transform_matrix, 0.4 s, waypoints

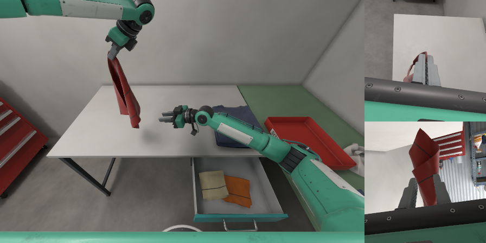R 614 94 1020, 29 91 -31, -95 30 -1, 29. L 679 270 1282, 13 69 -71, 98 -18 1, 2. Base. Head 0 45. Camera 138 0 1469, 70 0 -71, 0 -100 0
right matrix: -0.088 -0.954 0.286 0.614 -0.299 0.299 0.906 0.094 -0.950 -0.005 -0.312 1.020; gripper: 0.029
left matrix: 0.119 0.984 0.134 0.679 0.702 -0.179 0.690 0.270 0.702 0.012 -0.712 1.282; gripper: 0.002
base: 0.000 0.000 0.000
head: 0.001 0.785

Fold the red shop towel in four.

right matrix: -0.088 -0.954 0.286 0.614 -0.300 0.299 0.906 0.094 -0.950 -0.005 -0.312 1.020
left matrix: 0.062 0.996 0.062 0.677 0.721 -0.087 0.688 0.270 0.690 0.002 -0.724 1.282; gripper: 0.000
head: 0.001 0.786
